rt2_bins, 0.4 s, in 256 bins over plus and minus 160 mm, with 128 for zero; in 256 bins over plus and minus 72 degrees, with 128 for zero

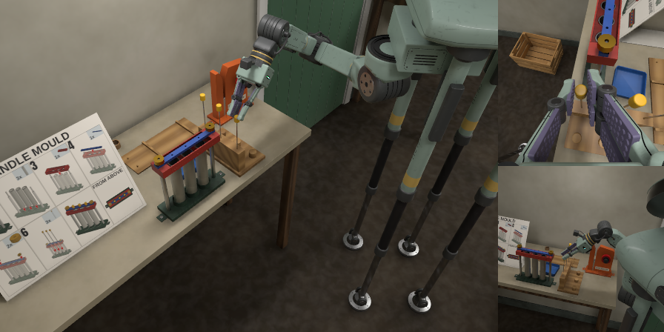R 628 108 230, 34 62 -70, 88 -48 0, 15. Base. Camera 525 1042 1003, 5 -69 -73, -100 -8 1

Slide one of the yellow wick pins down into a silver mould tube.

0 128 128 135 128 128 128 255 128 128 128
